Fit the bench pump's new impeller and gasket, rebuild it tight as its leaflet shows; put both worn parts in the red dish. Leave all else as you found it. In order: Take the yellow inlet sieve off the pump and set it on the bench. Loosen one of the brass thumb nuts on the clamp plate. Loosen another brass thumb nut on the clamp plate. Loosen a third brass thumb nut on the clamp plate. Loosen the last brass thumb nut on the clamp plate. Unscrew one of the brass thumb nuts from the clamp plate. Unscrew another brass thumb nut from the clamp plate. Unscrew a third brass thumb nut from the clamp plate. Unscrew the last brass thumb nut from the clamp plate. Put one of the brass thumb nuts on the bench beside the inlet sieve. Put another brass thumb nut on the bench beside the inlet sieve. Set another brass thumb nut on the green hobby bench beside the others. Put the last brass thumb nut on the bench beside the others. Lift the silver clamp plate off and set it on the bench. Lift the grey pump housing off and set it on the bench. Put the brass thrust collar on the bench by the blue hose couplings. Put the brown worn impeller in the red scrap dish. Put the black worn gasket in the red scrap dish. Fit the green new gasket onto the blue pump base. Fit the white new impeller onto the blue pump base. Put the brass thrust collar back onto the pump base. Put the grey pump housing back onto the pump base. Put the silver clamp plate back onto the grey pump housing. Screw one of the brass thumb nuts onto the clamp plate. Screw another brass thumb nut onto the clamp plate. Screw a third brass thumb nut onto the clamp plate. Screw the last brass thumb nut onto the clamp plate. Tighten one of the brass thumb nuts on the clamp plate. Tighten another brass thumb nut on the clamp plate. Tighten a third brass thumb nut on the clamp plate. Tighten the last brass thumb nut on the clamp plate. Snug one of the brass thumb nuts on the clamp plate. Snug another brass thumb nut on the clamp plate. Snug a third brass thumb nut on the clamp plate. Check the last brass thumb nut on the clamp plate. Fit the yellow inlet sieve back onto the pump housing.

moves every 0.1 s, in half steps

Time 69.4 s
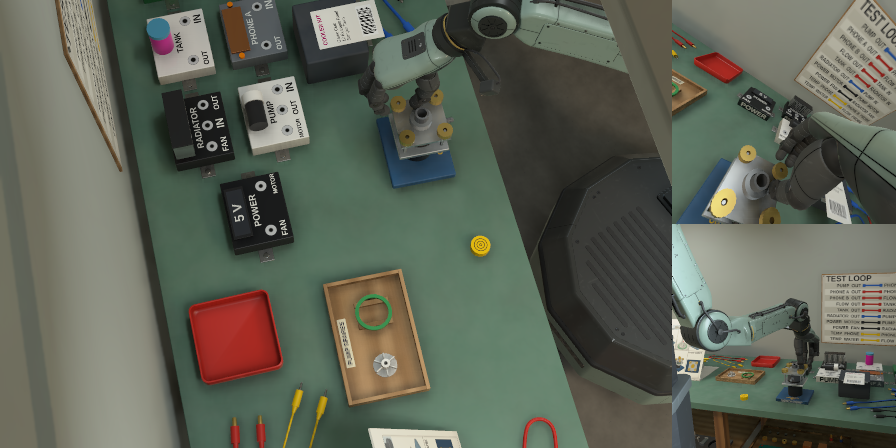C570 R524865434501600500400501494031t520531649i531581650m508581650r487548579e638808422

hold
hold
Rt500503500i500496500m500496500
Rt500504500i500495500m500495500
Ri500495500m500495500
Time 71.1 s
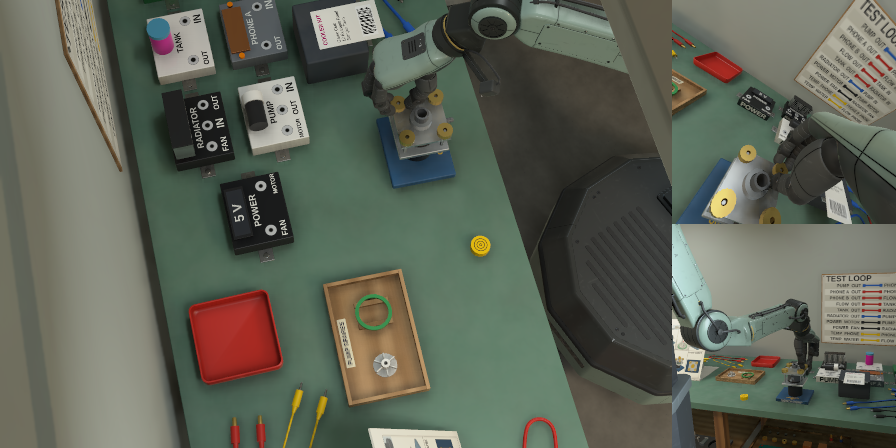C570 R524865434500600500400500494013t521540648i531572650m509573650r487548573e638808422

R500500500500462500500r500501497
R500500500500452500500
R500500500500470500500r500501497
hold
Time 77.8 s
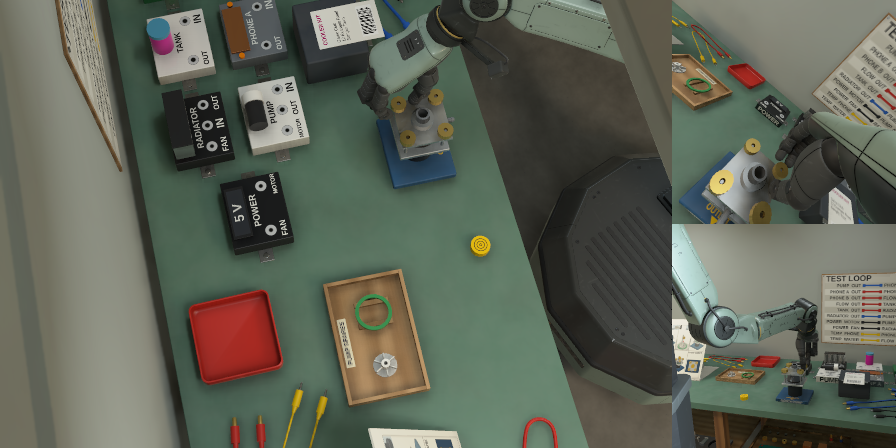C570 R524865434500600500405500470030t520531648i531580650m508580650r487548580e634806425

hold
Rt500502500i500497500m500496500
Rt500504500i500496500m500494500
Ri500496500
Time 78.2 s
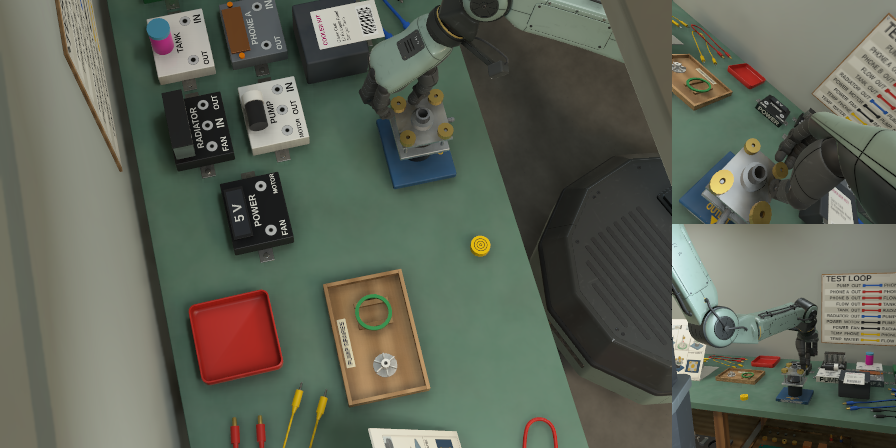C570 R524865434500600500405500469025t520533648i531577650m508576650r487548580e634806425

Rt500504500i500495500m500494500
Rt500504500i500496500m500494500
Rt500504500i500495500m500499499
Rt500504500i500501500
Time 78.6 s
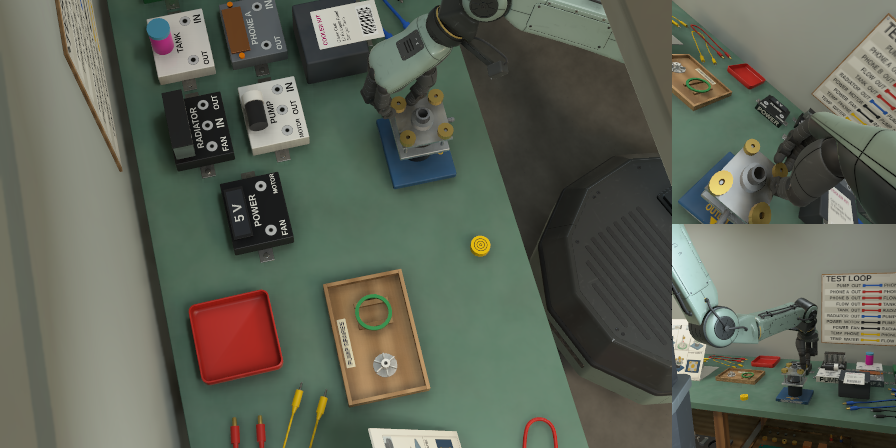C570 R524864434500600500405500469019t520536649i531574650m509573650r487548580e634806425

Rt500506499i499497499m499495498
Rt502521493i498489496m499487495r500500497
Rt504533486i497481493m499480491r500500496
Rt505537484i497480492m499479490
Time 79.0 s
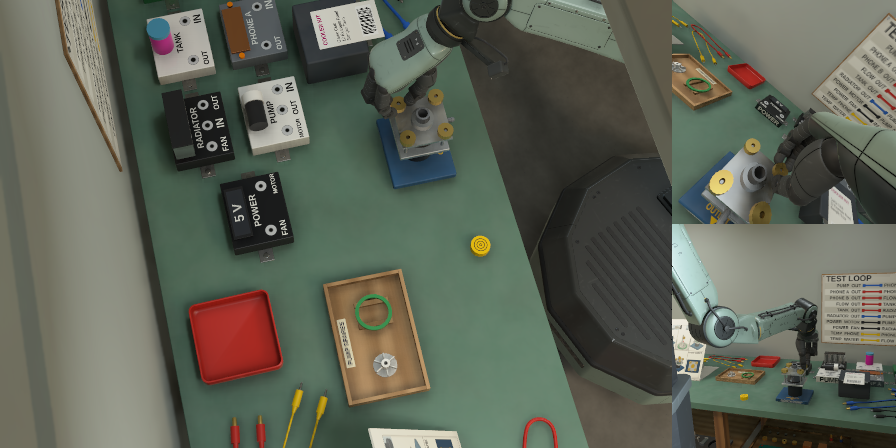C570 R524865434500600500405500469015t519539648i531573650m509572650r487548577e634806425

Rr500500496
hold
Rr500500497
Rr500501497
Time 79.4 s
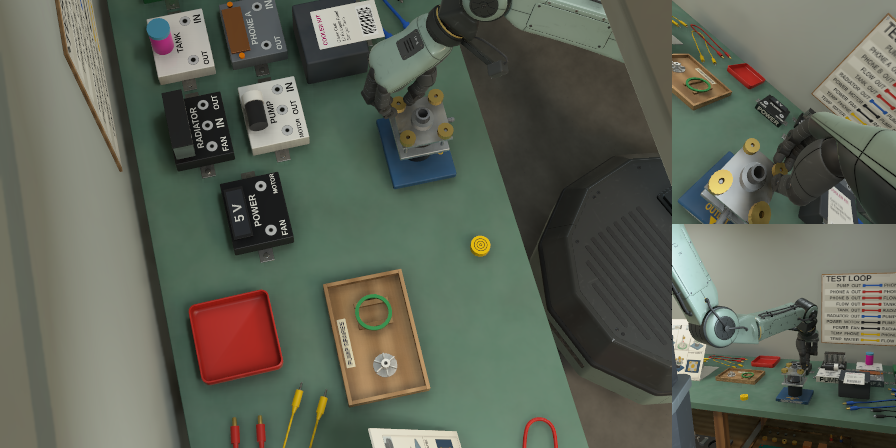C570 R524865434500600500405500469014t519539648i532572649m510572650r487548573e634806425

hold
R502500498500492500500r500501497
R502500498500476500500
R502500498500464500500r500501497
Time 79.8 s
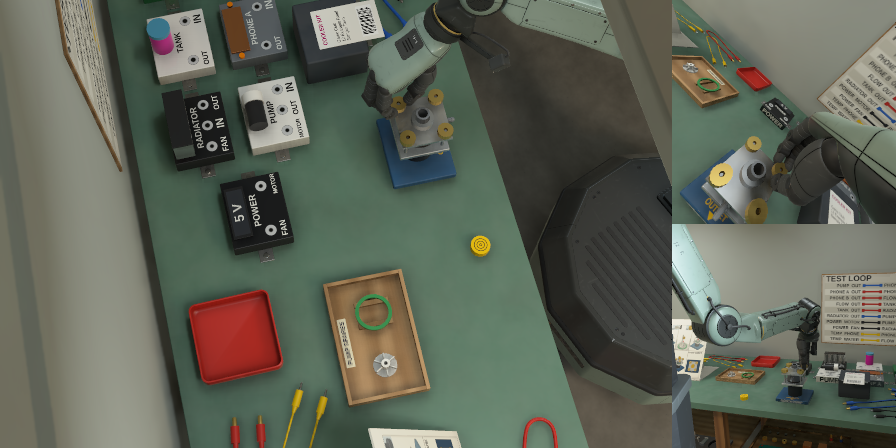C570 R524865434500600500409500458013t521539648i532573649m510571649r487550570e633805426

R502500498500456500500
R502500498498450500500
R502500498498450498500i496480493m497482492r500502499
R504500496500452498500
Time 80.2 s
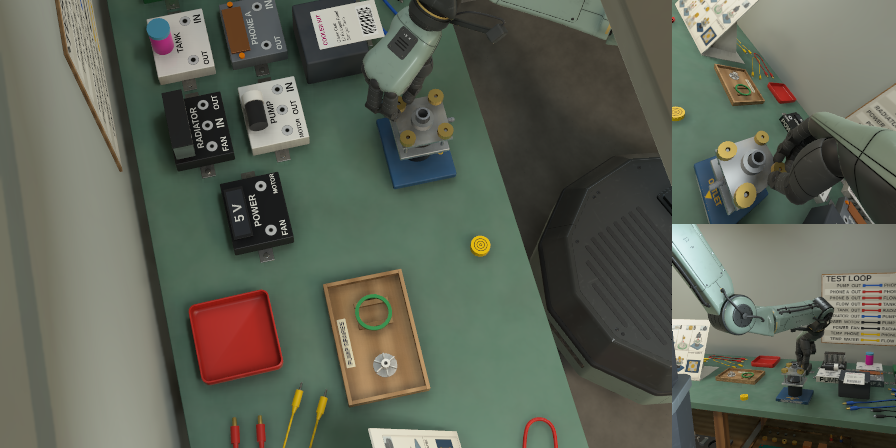C570 R523865435500600500427500432011t526540648i532572650m509568649r487551568e624800431

R504500496500458500500t496535484i495480492m498485493
R504500496498470500500
R506500497500484498500
Rt492535484m499488493
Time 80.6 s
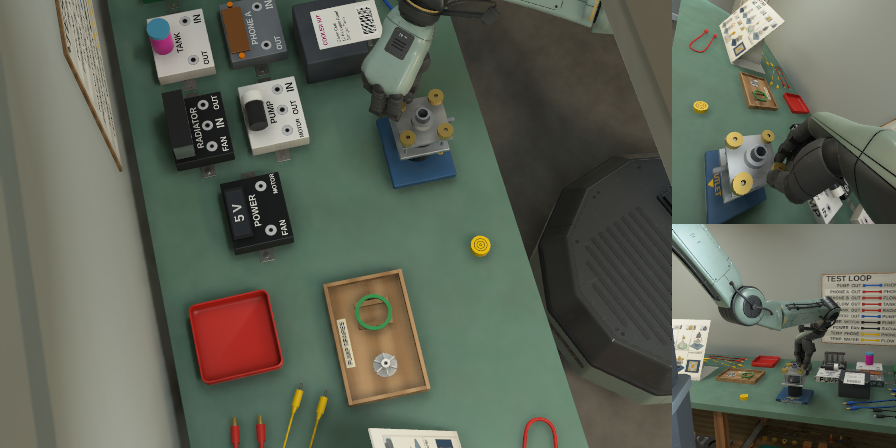C570 R523865435500600500443500418010t529541648i530573650m508566649r487552567e617795434

hold
Rt491534485m499489494
R504500498t494518494i499489496m500494497
R500500500t501500500i501500500m501500500
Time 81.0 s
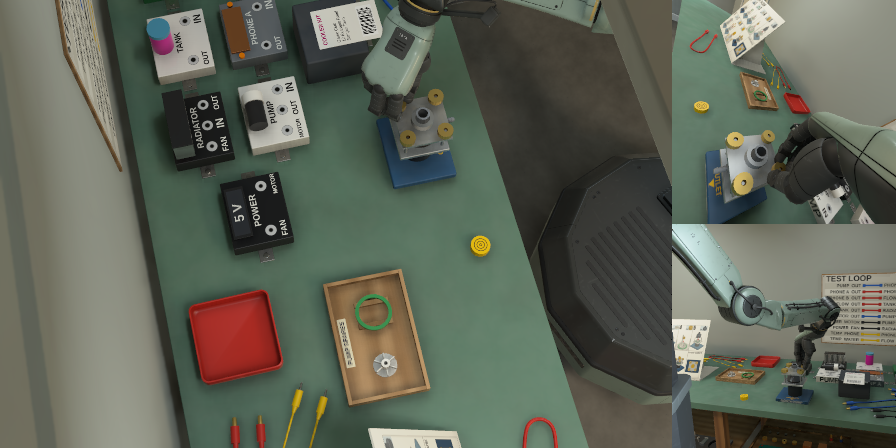C570 R523865435500600500443500418010t528540648i530574650m507566649r487552567e617795434

Rt501499500m501501500
Rt500499500i500501500
Rm500501500
R502502498500500500500t499499500i499501500m500502500
Rt498495500i499505500m500506500r500500501
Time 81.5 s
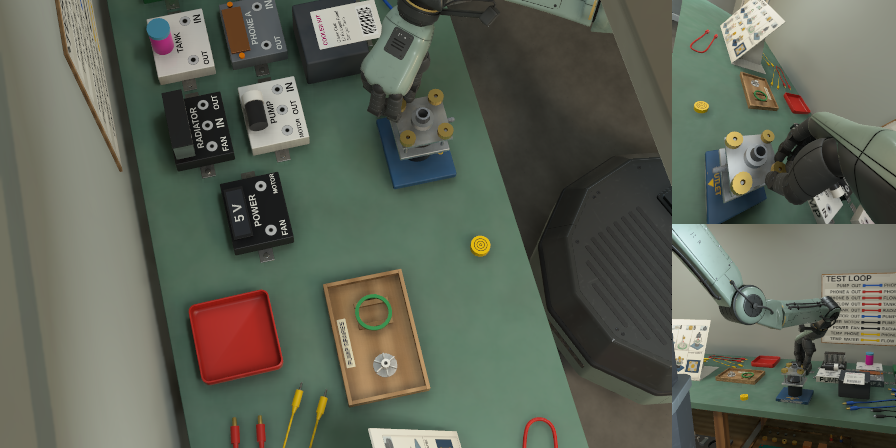C570 R523865435500600500444500417014t530538648i531575650m507567649r487552567e616795434

Rt493491500i499509500m501515500r500498505
Rt492492500i500510500m501517500r500499506
Rt493497500i500509500r500499506
R500498500500508500500i501507500m500503500r500499506
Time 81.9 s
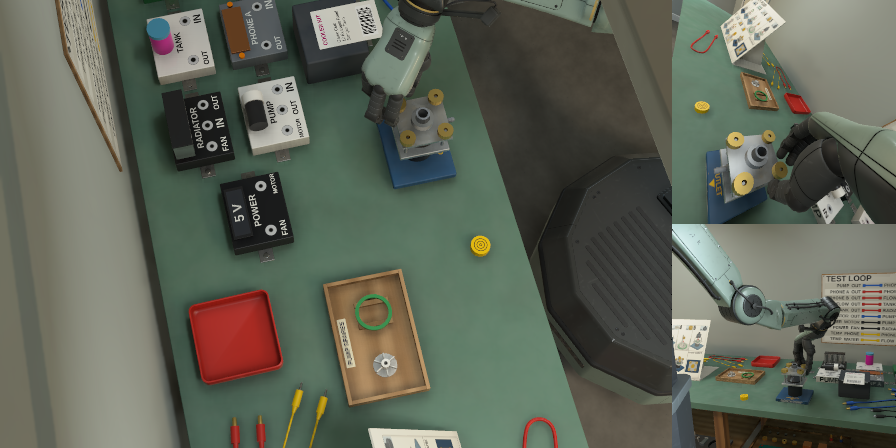C570 R524865434500600500443500418036t521530648i530586650m508585649r487551574e617795434

R500494500500520500500t498501501i501501500m500498501r500498505
R500488500500536500500i501496501m500497501r500498505
R502484498500550500500i500494500
R502482498502558500500t499500500m500499500
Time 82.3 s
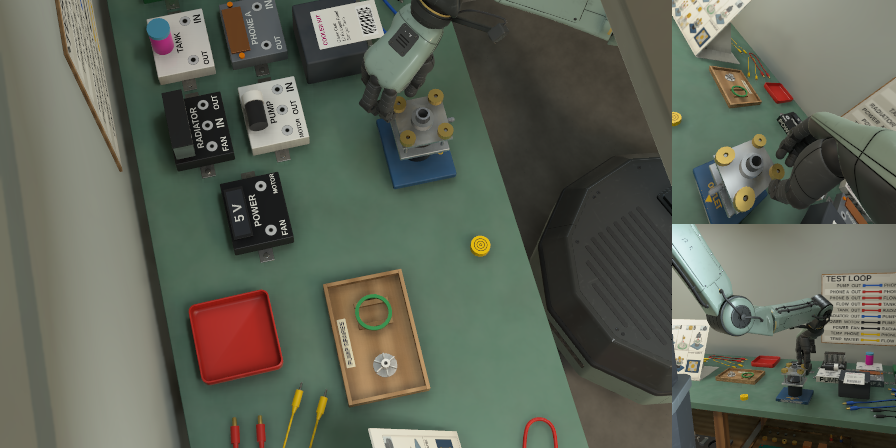C570 R524862435501600500420500440032t520531649i531583650m508582650r487548580e624800431

R502482498502560500500
R500484498500560502500i500499500
R500484498500556502500
R502486498502548500500
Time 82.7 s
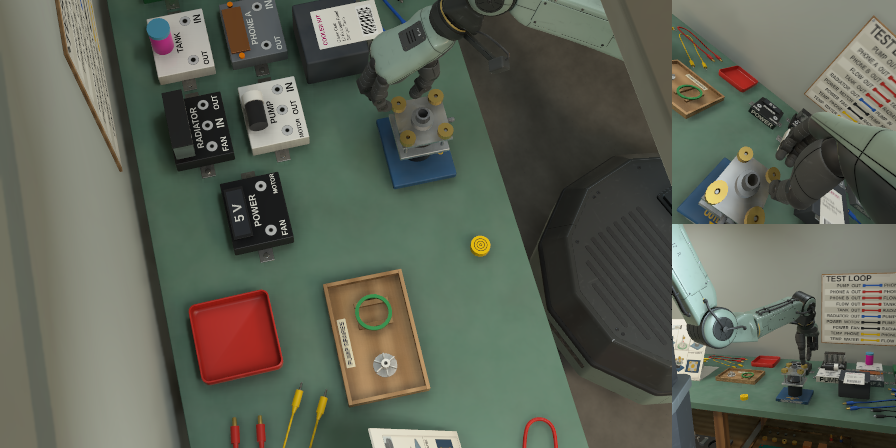C570 R524858434500600499402500480032t520531649i531581650m508582650r487548580e635807424

R502490498502534500500
R500494498500520500500
R498498500500508500500
R500502500
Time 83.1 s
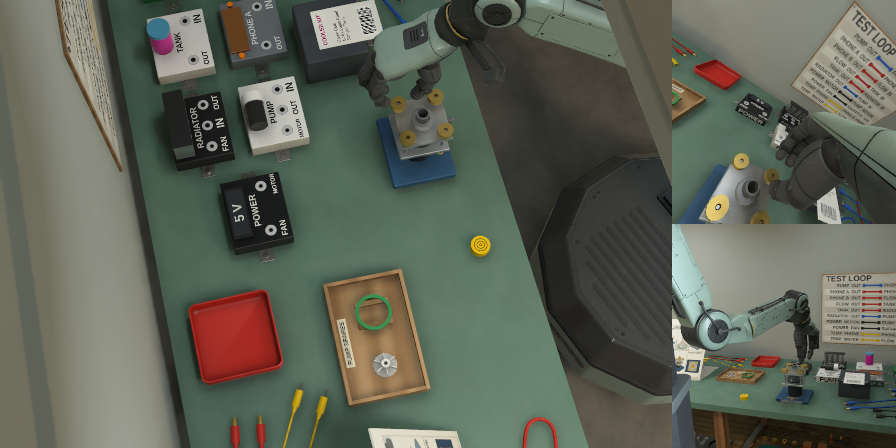C570 R524857434500600500400500493032t520531649i531581650m508582650r487548580e637808422

hold
hold
hold
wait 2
R500518500500502500500
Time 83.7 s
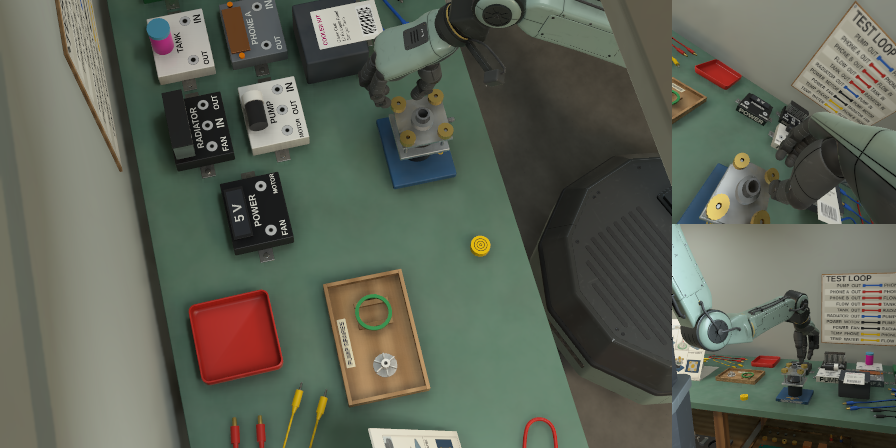C570 R524857434500600500400500493032t520531649i531581650m508582650r487548580e638808422

R500534498
R502536498
R500526500
R500514500
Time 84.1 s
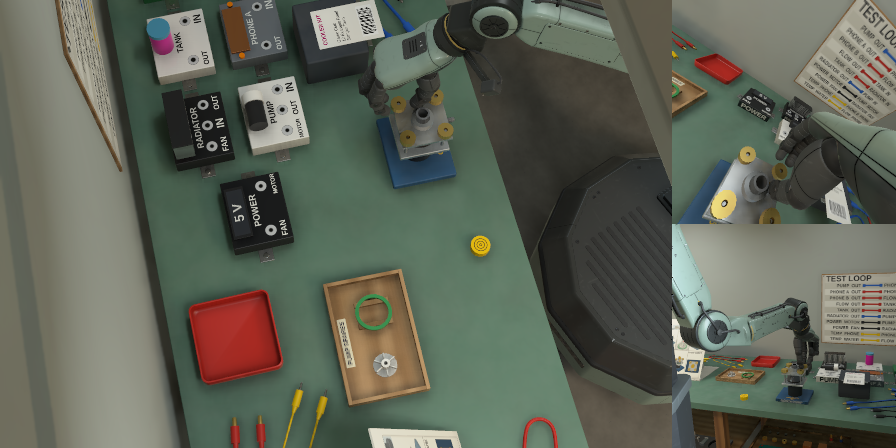C570 R524864434500600500400500494032t520531649i531581650m508582650r487548580e638808422

hold
hold
Rt500504500i500497500m500497500
Rt500505500i500496500m500495500
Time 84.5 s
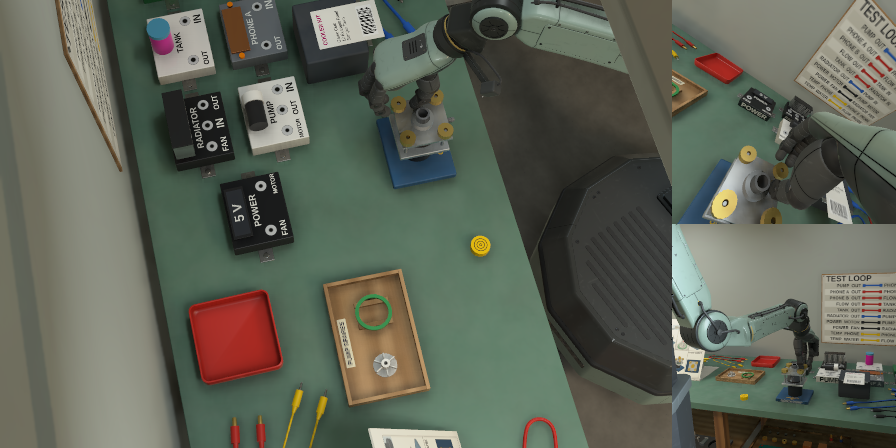C570 R524864434500600500400500494029t519532649i531580650m508580650r487548580e638808422

Ri500496500
Rt500506500i500496500m500495500
Rt500505500i500496500m500495500
Rt500506500i500495500m500495500
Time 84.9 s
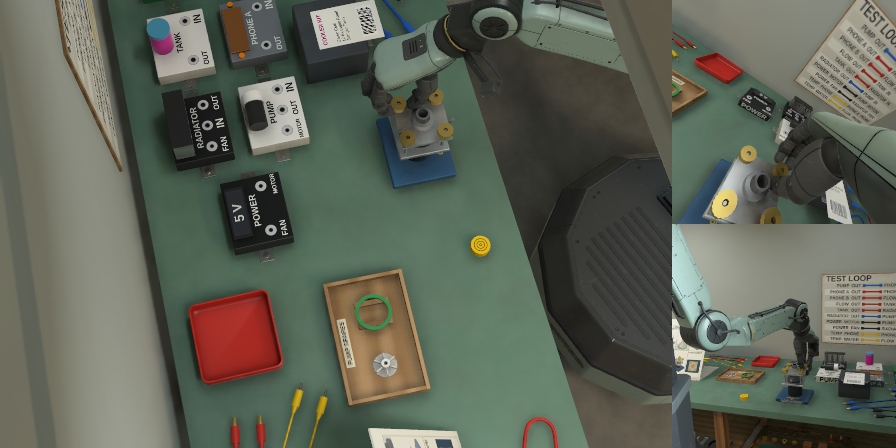C570 R524864434500600500400500494019t520537649i531575650m508575650r487548580e638808422

Rt500506500i500495500m500501500
Rt500501499i500498500m500501499
Rt501517495i499494498m500491497r500500498
Rt503531488i497486495m499483493r500500496
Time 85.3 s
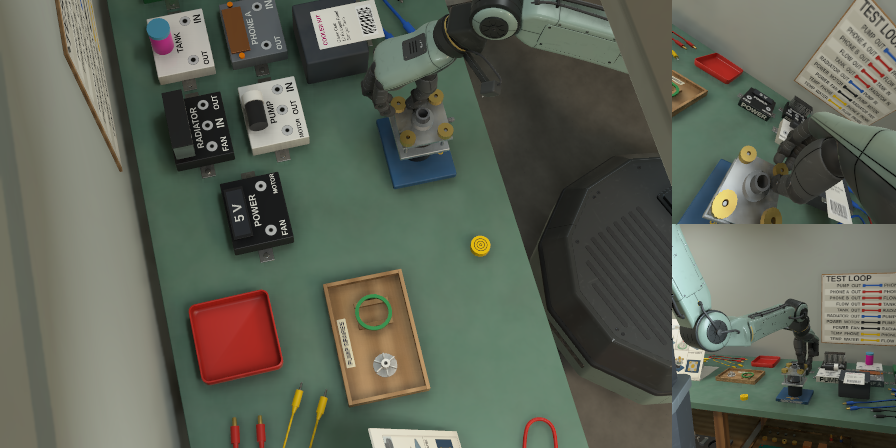C570 R524864434500600500400500494016t520539649i531573650m508574650r487548579e638808422

Rt505542480i496480491m499478490
Rr500500496
Ri497480492m499479490r500500497
Rr500500497
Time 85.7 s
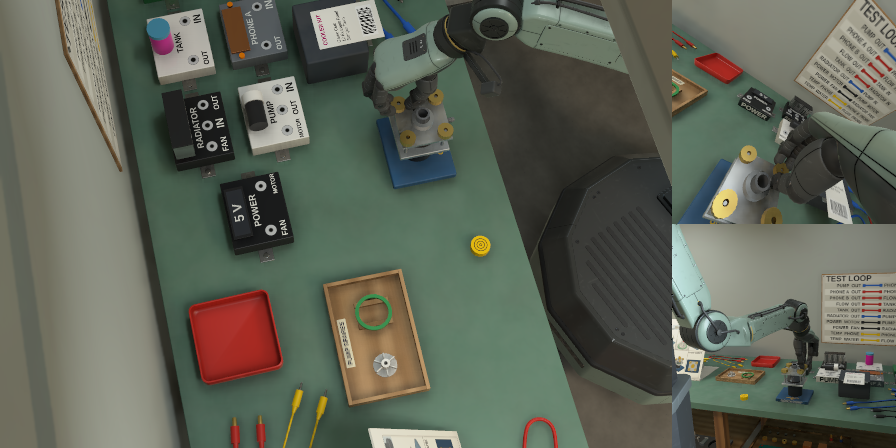C570 R524865434500600500400500494013t520541648i531572649m508574650r487548574e638808422

Rt504540481r500501497
hold
R498500500500486500500r500501497
R498500500500464500500
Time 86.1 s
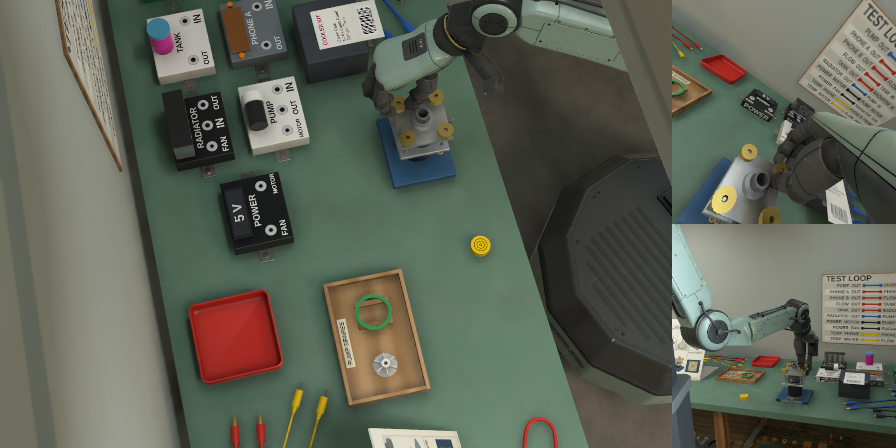C570 R524864434500600500401500486013t522540648i531572650m508573650r487550570e638808422

R498500500500454500500r500501497
R500500500500470500500
R500500500500490500500
Rt498540481m499482491r500501499
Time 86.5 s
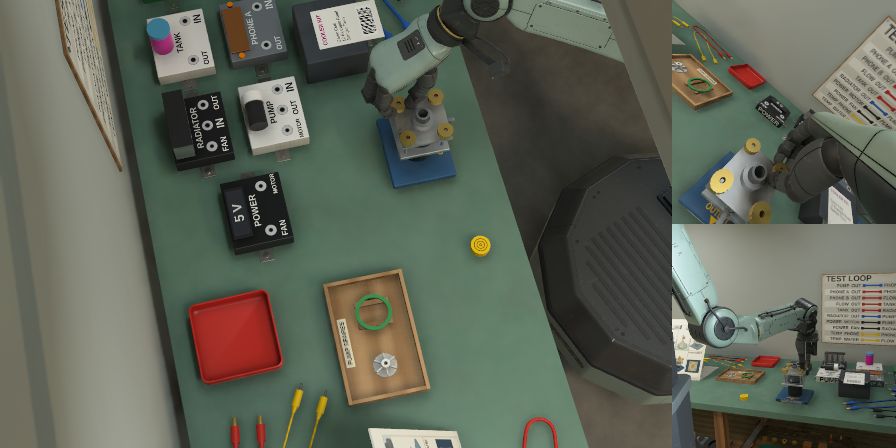C570 R524864434500600500405500468013t525540649i531573650m508571649r487550568e635806425

hold
R500500498500494500500
R500500500500474498500t497540481
R500500500500458498500
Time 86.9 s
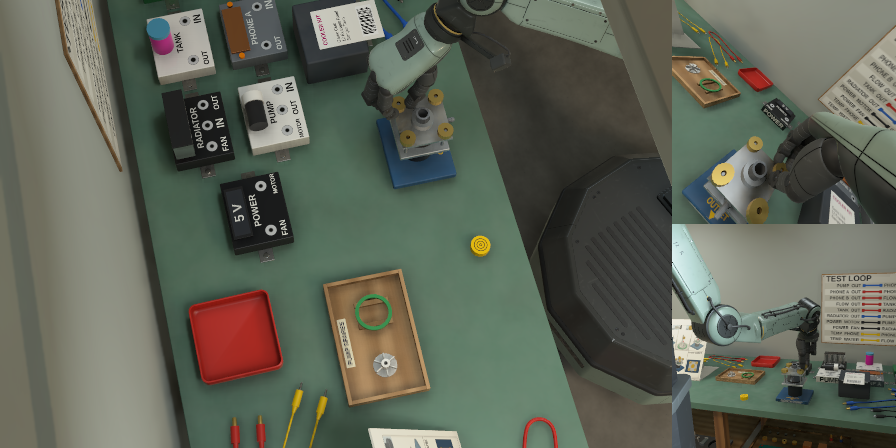C570 R524865434500600500410500457012t525541648i531572650m508571649r487551568e632805426

R500500500500470500500
Rt495539481
hold
Rt493539482
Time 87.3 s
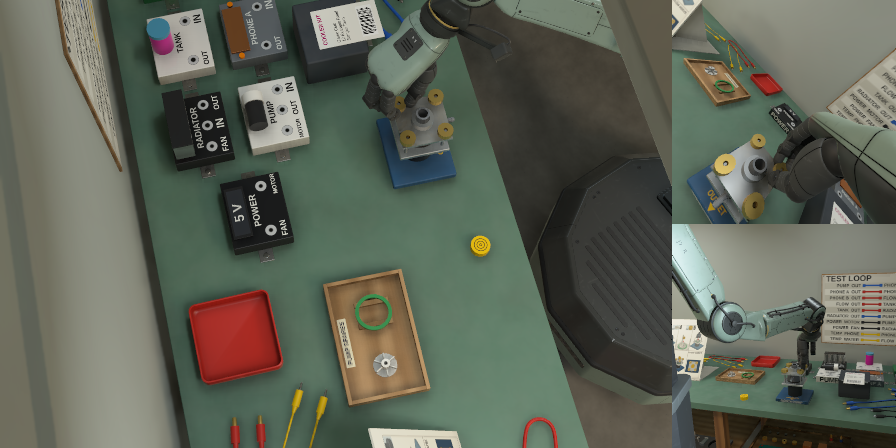C570 R524865434500600500414500449011t526541648i531572650m507571649r487551568e630804428

R500500500500496500500
R500500500500480500500
R500500500500464500500t492539482
R500500500500454500500
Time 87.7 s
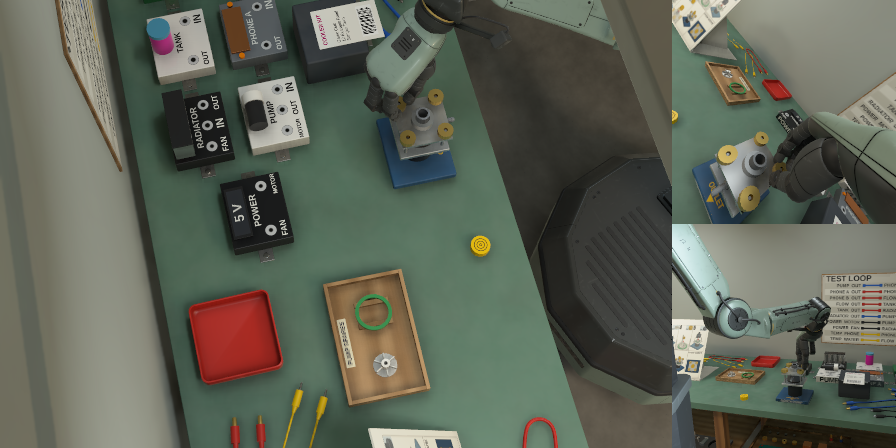C570 R524864435500600501422500438011t524542648i531573650m507570649r487551568e626802430

R500500498500448498500t493538481i496479491m500484492
R502500498500446498500
R502500498498446500500
R502502498500446498500
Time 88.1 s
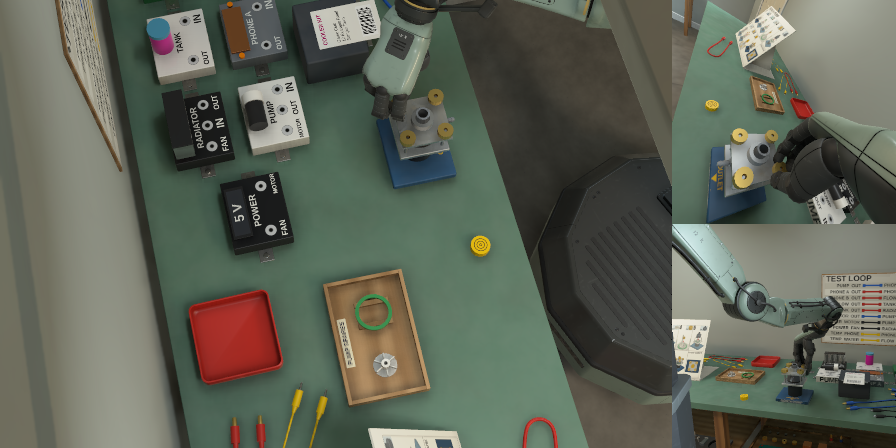C570 R524865435500600500457500410011t520541648i532572650m508571649r487551568e614793435

R502500498500450498500
R500500500500458500500
R498500500500464500500t504537483i495483493m499480491
R498500500502474498500
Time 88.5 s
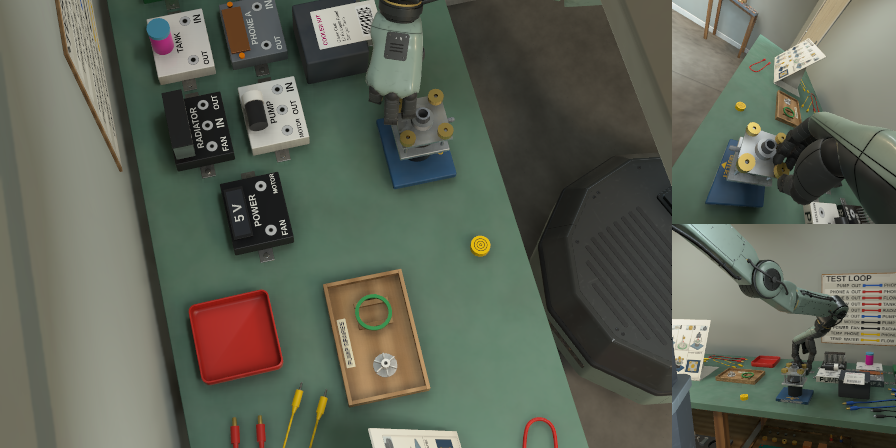C570 R524865434500600500487500401010t510542647i532570649m509574650r487551568e601780439

Rt510537483
hold
hold
R500500500t505520494i498491497m499489496
R500500500500500500500t499500500i500499500m500499500
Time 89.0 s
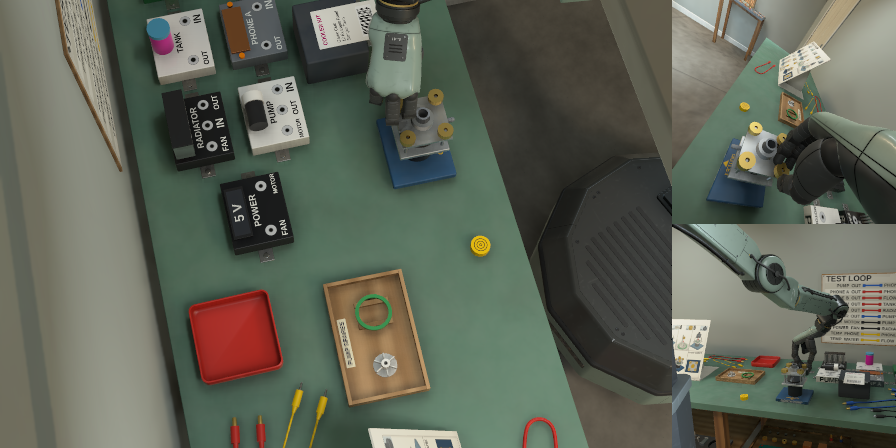C570 R524865434500600500489500401011t511542647i531570649m509574650r487551568e598776439

R502500500i500501500m500501500
Rt500500499
R500500500t500500499i499501499
Ri500501500m500500499
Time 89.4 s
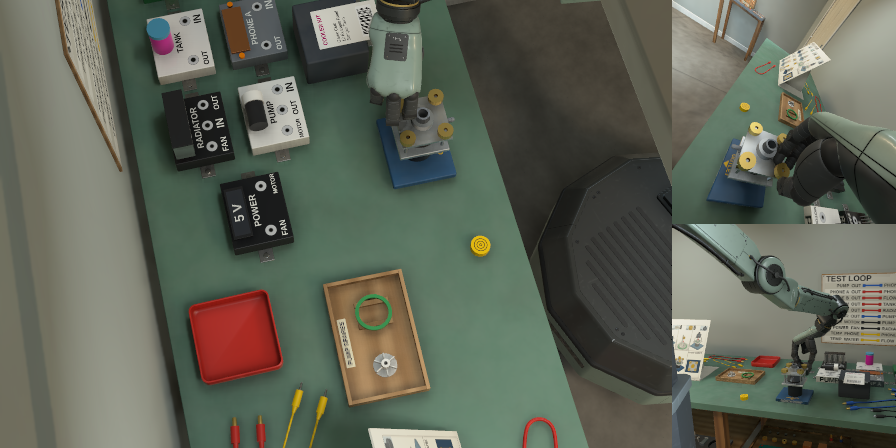C570 R525865434500600500489500401015t510539647i532572649m508576650r487551568e599777439

Rt501496500i500505500m500504500r500500501
Rt505490501i500511501m500509500r500498506
Rt508489501i500513500m500510500r500499506
Rt507494501i499507500r500499506
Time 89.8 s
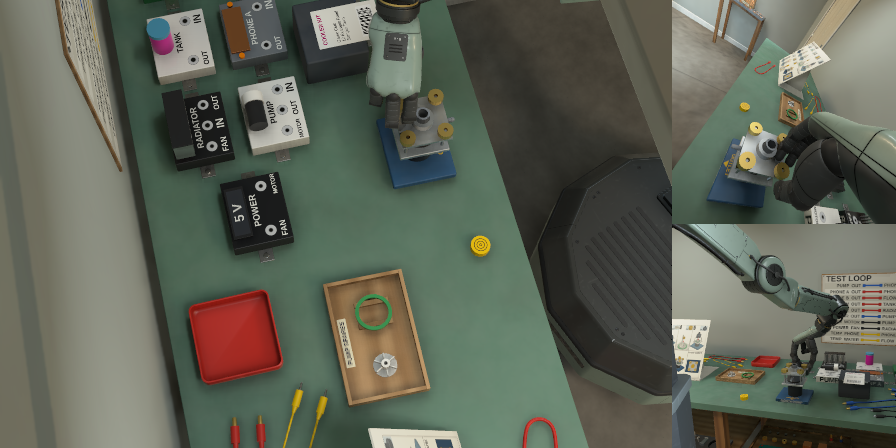C570 R524865434500600500489500401032t515531648i532582650m508583650r487550572e598777439

R500498498t504500501i499500500m500499500r500499506
R500482498i499496501m500495500r500499505
R500464500500502500500t501502500r500499504
R504454498500506500500t501501500i500498500
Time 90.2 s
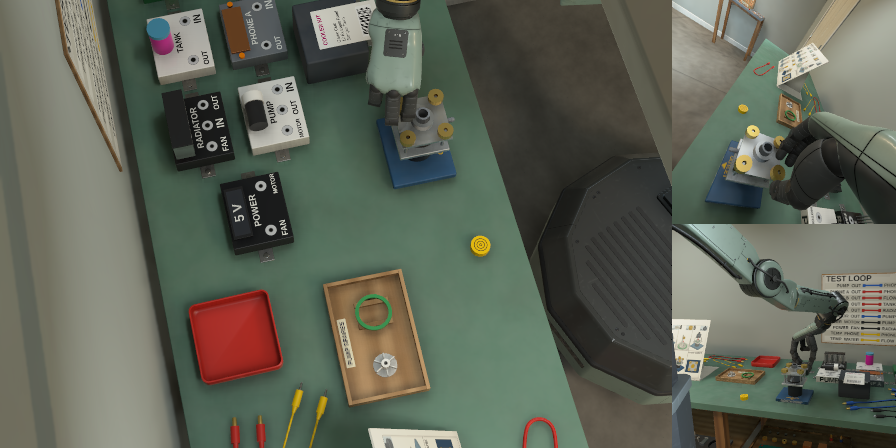C570 R524860434500600500488500401031t518531649i531581650m508582650r487549579e601780439

R508452497500510500500
R513464491500518500500
R520476484500526500500
R528484481500528498500
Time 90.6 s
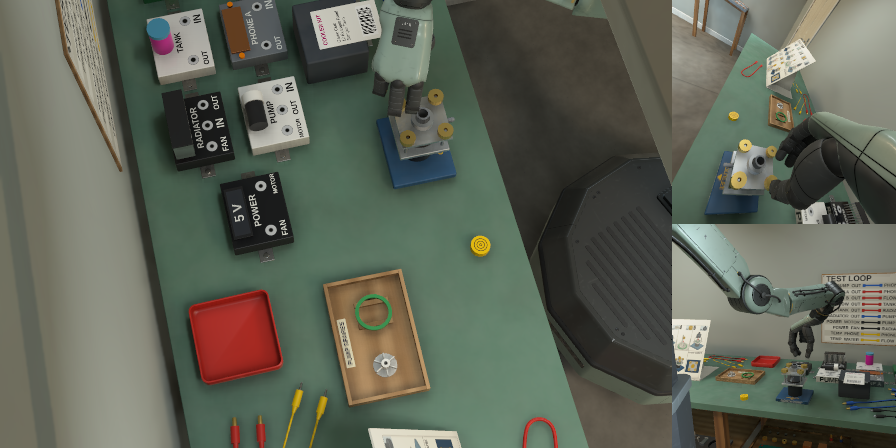C570 R527852432500600501475500403030t519531649i531580650m508581650r487548579e611790435

R528486481500528498500
R535492476500534500500
R542502471500542500500
R546510469498544500500
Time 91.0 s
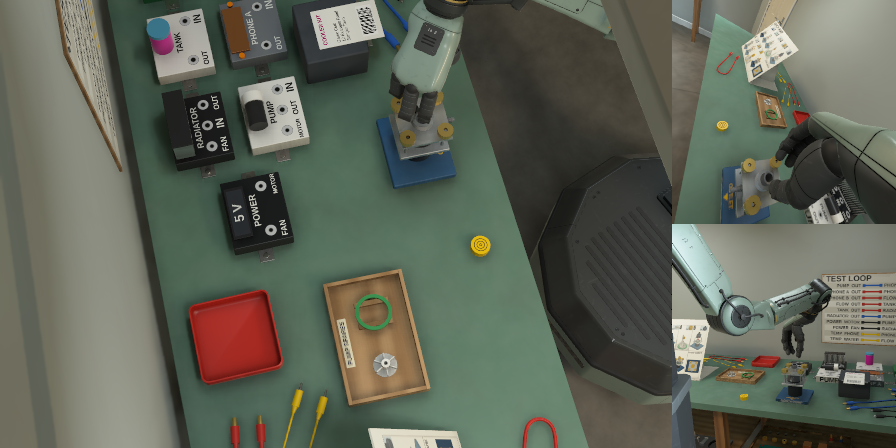C570 R535850427500600501450501413030t519531649i531580650m508581650r487548579e627802429

R544520471498544500500
R537530476500542500500
R522532484500528500500
R507528493500512500500
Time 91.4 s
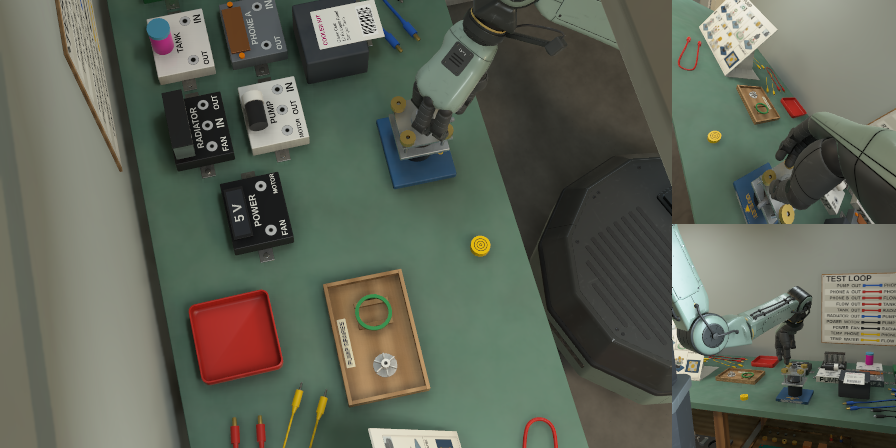C570 R543855422500600500428500431030t519531649i531580650m508581650r487548579e642810423

R500516500
hold
hold
hold
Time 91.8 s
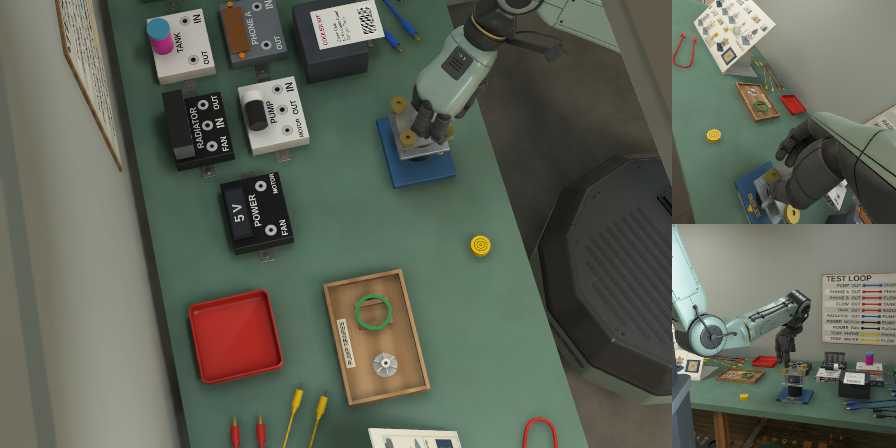C570 R542858422500600500427500432030t519531649i531580650m508581650r487548579e643810422

hold
hold
hold
hold
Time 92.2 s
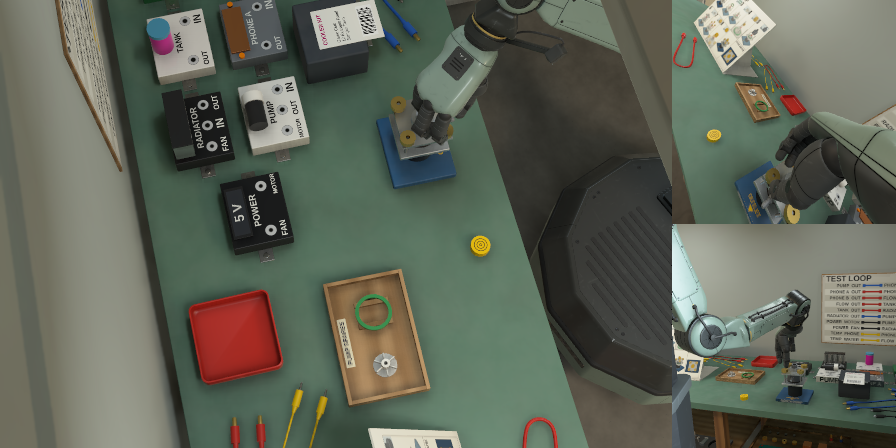C570 R543858422500600500427500432030t519531649i531580650m508581650r487548579e643810422

hold
R500518500
R500534500
R500534500
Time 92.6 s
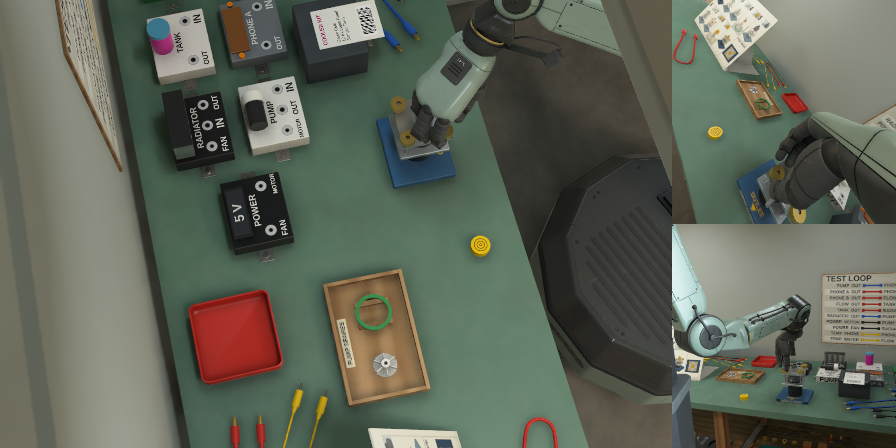C570 R543862422501600500427500432030t519531649i531580650m508581650r487548579e643810422

R500524500
R500514500
hold
hold
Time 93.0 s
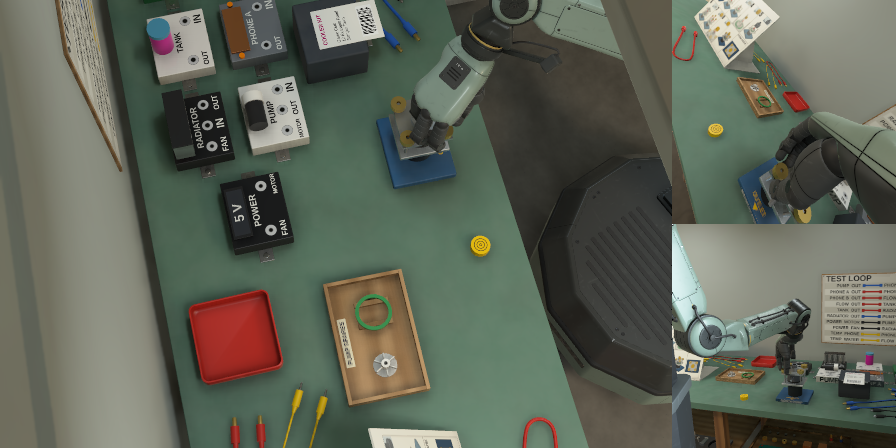C570 R542865422500600500427500432030t519531649i531580650m508581649r487548579e643810422

Rt500501500i500499500m500499500
Rt500505500i500495500m500496500
hold
Rt500505500i500495500m500496500
Rt500504500i500495500m500496500
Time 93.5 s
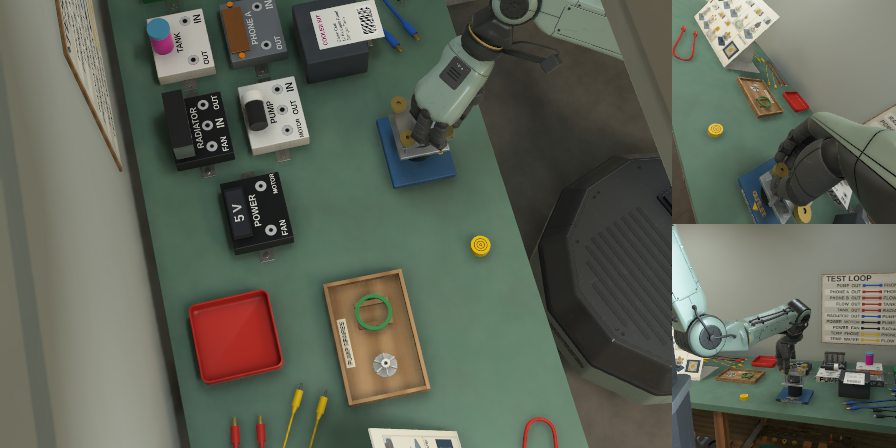C570 R542865422500600500427500432021t519536649i531576650m508577649r487548579e644810422

Rt500499500i500495500m500496500
Rt500499500i500495500m500496501
Rt501508498i499497499m500498499
Rt502524493i498490496m499492496r500500497
